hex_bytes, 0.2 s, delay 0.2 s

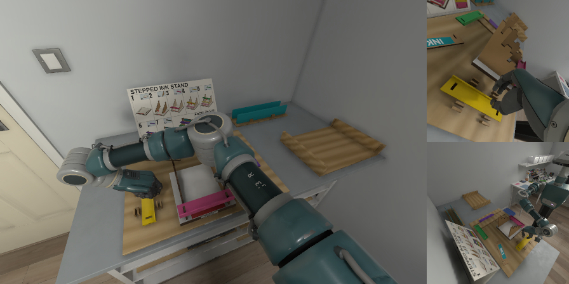R -220 486 311, 2 100 -1, 93 -2 37, 18, tips 15 30 124, 24 63 125, 7 63 125, -10 40 66, -22 39 59. Base. Head -21 40. Camera 559, 0 64 77, 100 0 0

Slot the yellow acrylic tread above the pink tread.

8B580F8CF812823814CFF800800800800800800800800800800800800800800800800800800800800
